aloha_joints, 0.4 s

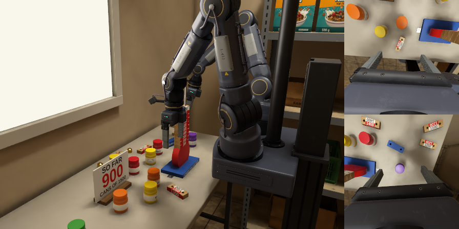R joints 8 23 2 115 -31 33 1, 445 -253 211, 19 6 -98, 26 -96 0, 107. L joints -35 13 -31 135 -22 38 22, 301 199 222, 0 0 -100, 0 -100 0, 107. Torso joints 576. Base. Camera -144 1068 626, 44 -85 -30, -88 -47 1
[-0.608, 0.229, -0.540, 2.349, -0.381, 0.658, 0.390, 0.97, 0.139, 0.402, 0.033, 2.000, -0.532, 0.568, 0.017, 0.97, 0.576, 0.000, 0.000, 0.000]

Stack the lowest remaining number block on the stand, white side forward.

[-0.610, 0.227, -0.540, 2.350, -0.381, 0.659, 0.392, 0.97, 0.267, 0.716, 0.085, 1.486, -0.469, 0.844, -0.295, 0.97, 0.576, 0.000, 0.000, 0.000]
